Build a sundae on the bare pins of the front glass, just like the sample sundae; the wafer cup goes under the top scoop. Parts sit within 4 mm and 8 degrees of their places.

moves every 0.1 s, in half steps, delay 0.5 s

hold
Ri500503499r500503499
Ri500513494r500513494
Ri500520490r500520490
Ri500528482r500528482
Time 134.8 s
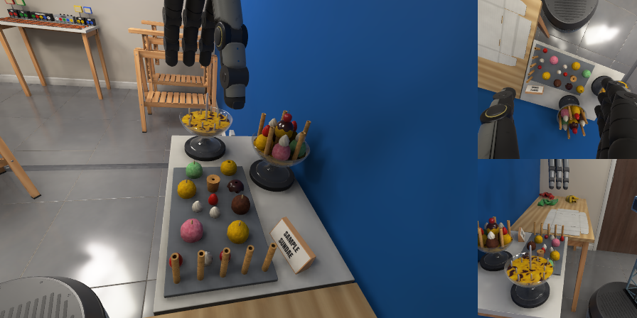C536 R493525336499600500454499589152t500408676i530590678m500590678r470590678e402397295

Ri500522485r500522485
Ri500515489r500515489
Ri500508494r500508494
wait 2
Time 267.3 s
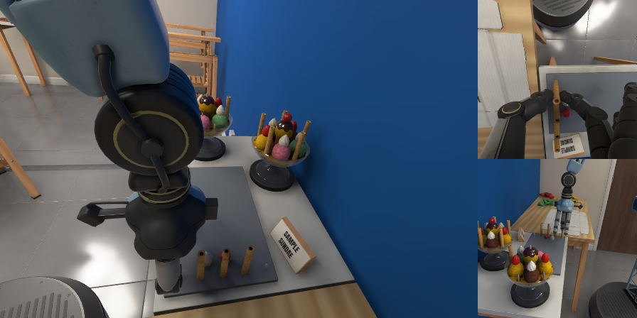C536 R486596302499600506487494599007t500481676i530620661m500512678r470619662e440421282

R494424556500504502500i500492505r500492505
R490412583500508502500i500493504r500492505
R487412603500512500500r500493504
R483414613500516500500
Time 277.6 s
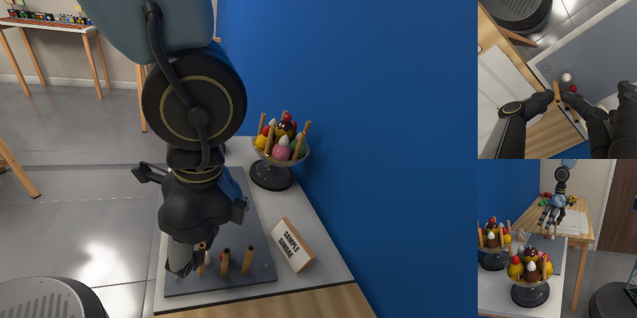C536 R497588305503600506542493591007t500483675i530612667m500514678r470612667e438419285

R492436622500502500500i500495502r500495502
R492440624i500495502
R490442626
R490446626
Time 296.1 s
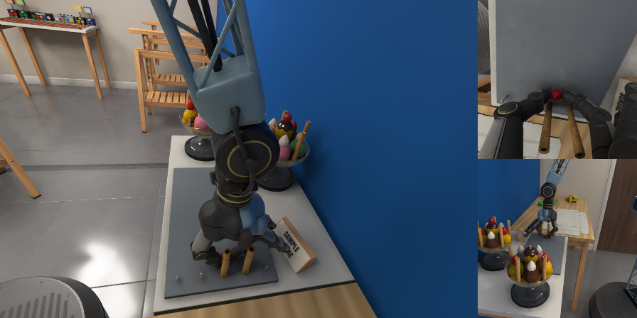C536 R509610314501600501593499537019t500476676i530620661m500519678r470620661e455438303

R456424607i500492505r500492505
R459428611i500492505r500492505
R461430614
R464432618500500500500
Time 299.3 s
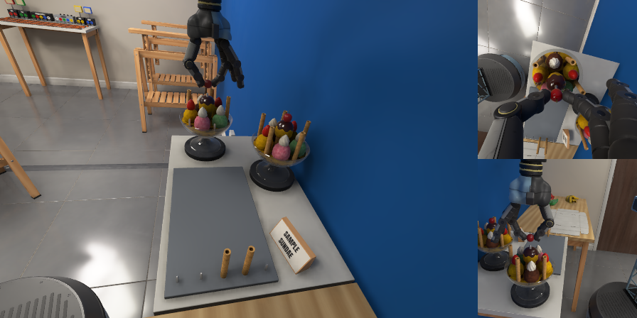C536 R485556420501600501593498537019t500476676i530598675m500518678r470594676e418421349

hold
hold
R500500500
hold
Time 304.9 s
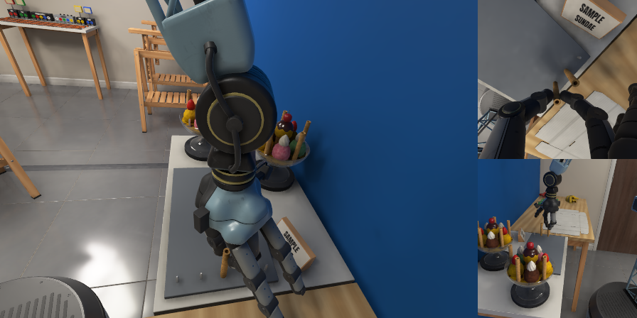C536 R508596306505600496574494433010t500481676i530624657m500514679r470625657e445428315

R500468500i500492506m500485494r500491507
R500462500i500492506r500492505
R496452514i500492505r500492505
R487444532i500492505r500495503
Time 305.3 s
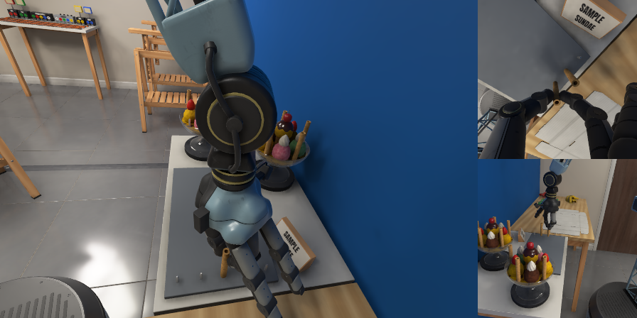C536 R508596306505600496574494433007t500482676i530621660m500512678r470621661e445428315

R476436563i500492505r500493504
R466436590i500492505r500493504
R461438614500498500500i500492505
R458444623
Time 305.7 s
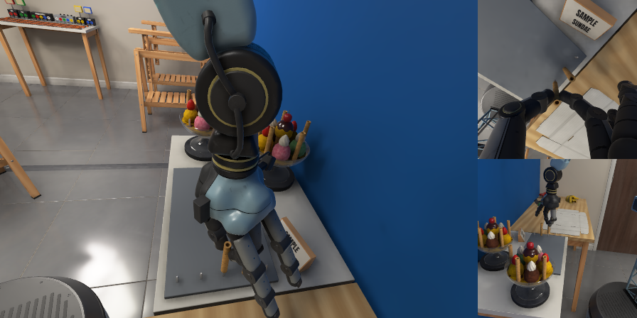C536 R508591306505600496573494432007t500482676i530613666m500513678r470611668e442425315

R458448623500496500500r500497501e436474547
R456454623e441480542
R457456625500496502500e444484540
R455458627500496502500i500500499r500496501e447488543
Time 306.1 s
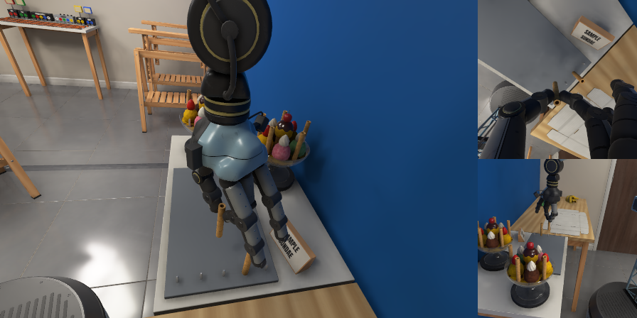C536 R504579317505600496574494432007t500482676i530604672m500513678r470603673e431417320

R457460629e451490541
R455462627500496500500
R455466627i500497501r500499501
R455468629502496500500
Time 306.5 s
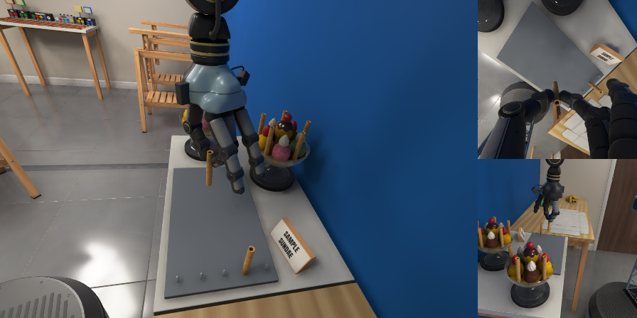C536 R494567345505600496575493434007t500482676i530598675m500513678r470598675e418411330

R455472627
R458478623
R461486612500498500500
R466498594
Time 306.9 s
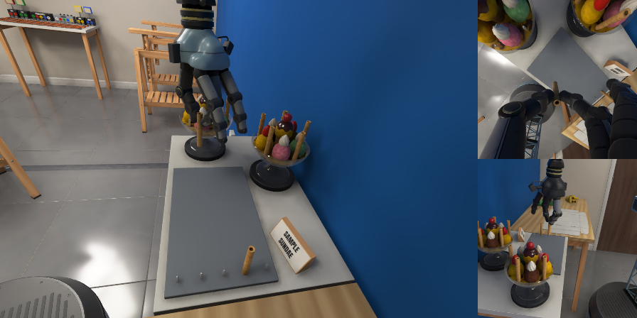C536 R487560367505600495576493436007t500482676i530598675m500513678r470595676e407409339

R476508565
R487516536
R496516516
hold
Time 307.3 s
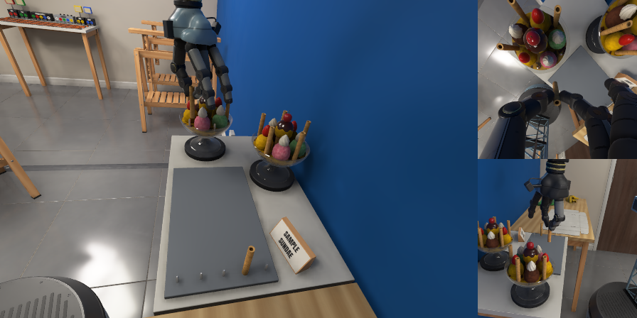C536 R478554393505600496577493437007t500482676i530595676m500513678r470595676e400410347

hold
hold
hold
R502508498
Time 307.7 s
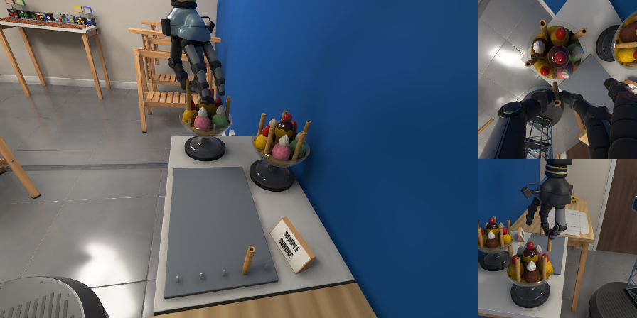C536 R473556408505600495578493438007t500482676i530595676m500513678r470594677e398413355

R502518498
R502530498
R502536498
R502532498
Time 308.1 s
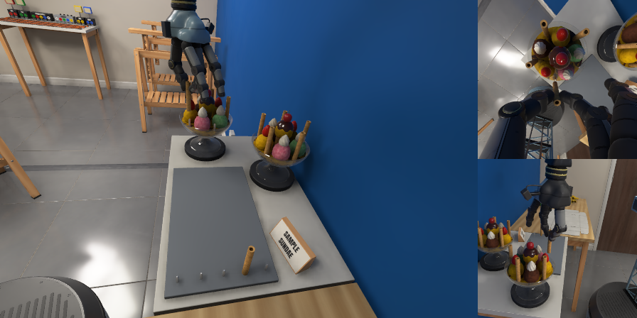C536 R472556408505600496578493438007t500482676i530595676m500513678r470594677e398414355

R502526498
R500526498
R500532498
R500528500
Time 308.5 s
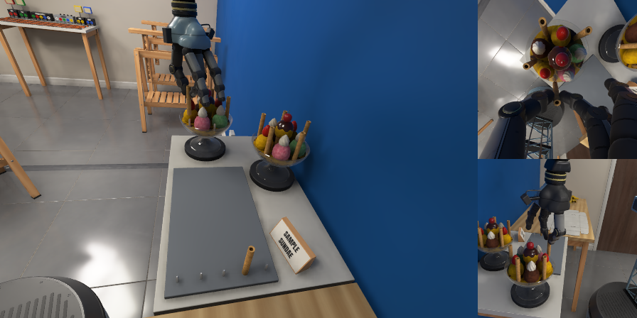C536 R473559408505600496578493438007t500482676i530595676m500513678r470594677e400415356

R500518500
R500508500
hold
hold
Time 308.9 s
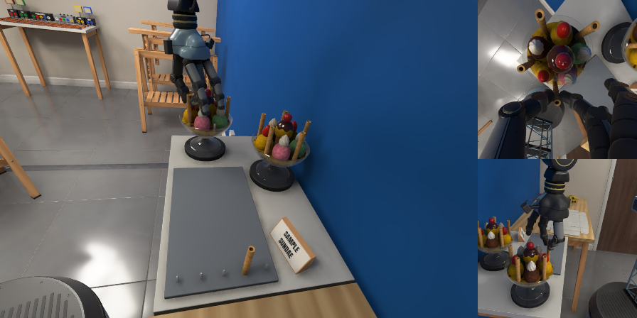C536 R473566407505600496578493438007t500482676i530595676m500513678r470594677e402418359

Rt500505498m500492497
R500500498t500499500m500499500
R500498498m500501500
Rt500499500
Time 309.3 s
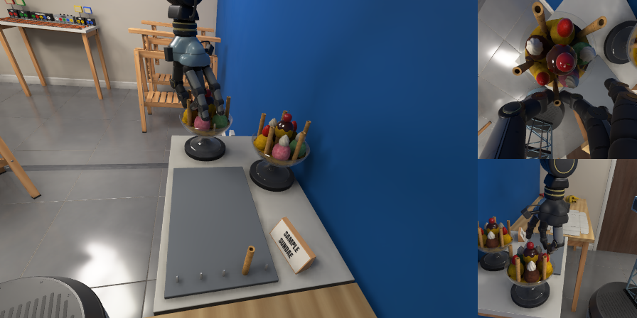C536 R473569408505600496578493438007t500483676i530595676m500513678r470594677e403419360

R500496500t500499500m500501500
R500494500t500499500
R500482500t500495500i500502499m500505500r500502499
R501470496t500491500i500515492m500510499r500516492
R506458485t500489500i500517491m500512499r500523487
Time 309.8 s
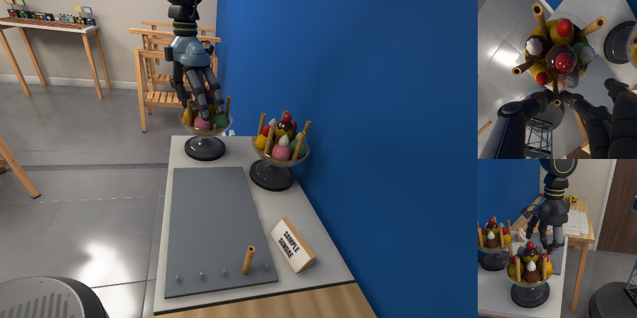C536 R473569407505600496578493438010t500481676i530595676m500514679r470594677e403419360

R515454466t500488500i500517490m500512500r500522486
R533466430500498500500t500493500i500516489r500515489
R547482400t500497500i500513490r500509492
R557500377500496502500i500510492r500508493
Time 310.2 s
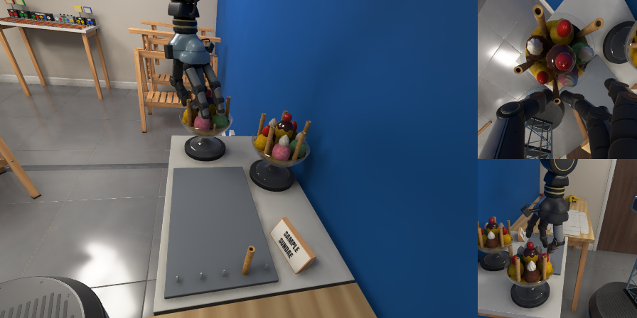C536 R473567407505600496578493438015t500479676i530596676m500517679r470595676e403419360

R559508371500496502500r500505496
R562516370500494500500r500505496
R561520372500494500500i500501499
R559522371498494500500
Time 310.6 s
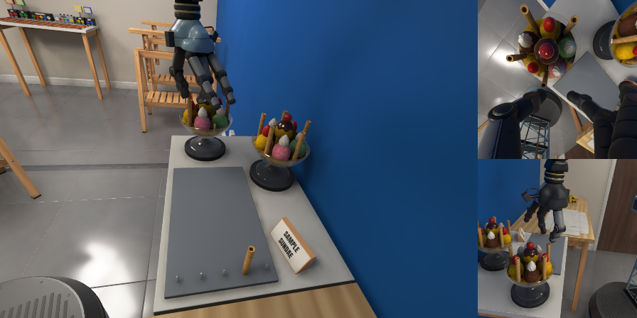C536 R476560401506600496578493438037t500468676i530614665m500528678r470617664e401414353

R559524371498494500500
R559528371498492500500r500502498
R559530371500492500500
R559534371500494500500
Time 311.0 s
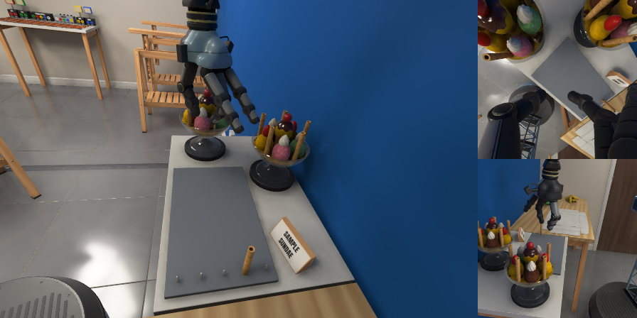C536 R488561376505600497580494441039t500467676i530624658m500530678r470623658e409411342

R559536375500496500500
R556540379498496500500
R553544387498496498500
R542544405
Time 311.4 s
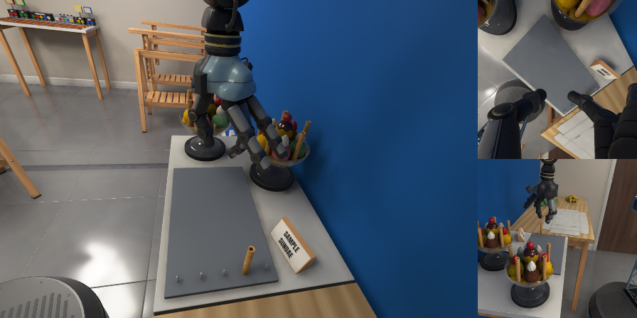C536 R501567347505600497584494445039t500467676i530624657m500530678r470623659e419413332

R533542426500498498500
R521534457
R509528477
R503514494
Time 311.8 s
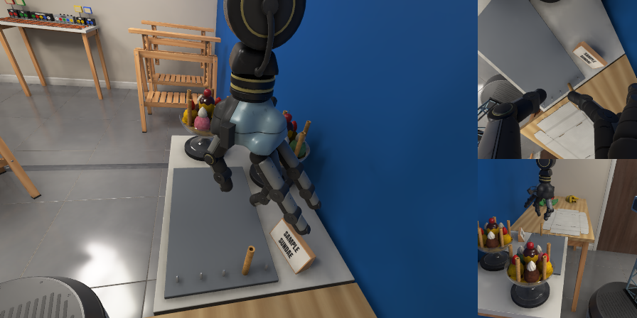C536 R513574322505600497585494448039t500467676i530624657m500530678r470623659e431418321

hold
R500500500
hold
hold
